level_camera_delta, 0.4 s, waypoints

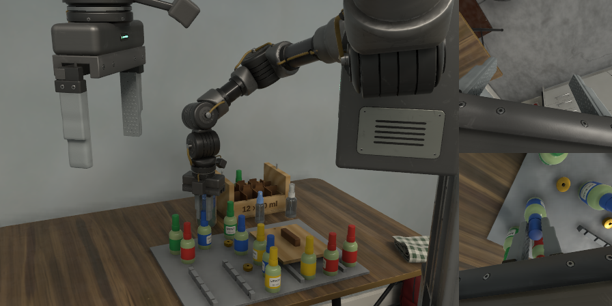R -70 582 1296, 0 100 0, 93 0 -36, 19. L -128 142 511, 0 100 0, -23 0 -97, 110. Base. Camera 1441, 0 29 96, 100 0 0

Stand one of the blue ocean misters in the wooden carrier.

R509405517500505500494 L500500500 B500500500
